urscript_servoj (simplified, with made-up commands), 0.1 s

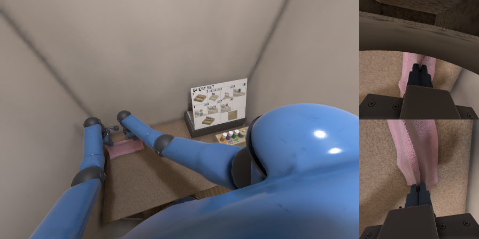R joints -22 46 43 0 -89 -54, 636 11 107, -1 0 -100, 97 -24 -1, 6. L joints -4 44 47 0 -90 81, 673 170 105, 0 0 -100, 97 -23 0, 4. Torso joints 758. Base. Camera 97 -37 858, 55 -31 -78, -49 -87 0
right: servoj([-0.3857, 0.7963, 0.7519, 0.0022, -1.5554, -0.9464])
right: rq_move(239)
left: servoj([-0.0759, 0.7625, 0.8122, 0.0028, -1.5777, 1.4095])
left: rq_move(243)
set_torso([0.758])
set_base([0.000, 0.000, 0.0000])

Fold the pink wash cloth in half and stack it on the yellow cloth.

right: servoj([-0.3854, 0.7972, 0.7317, 0.0000, -1.5358, -0.9462])
right: rq_move(236)
left: servoj([-0.0768, 0.7656, 0.7912, 0.0004, -1.5591, 1.4113])
left: rq_move(250)
set_torso([0.783])
set_base([0.000, 0.000, 0.0003])
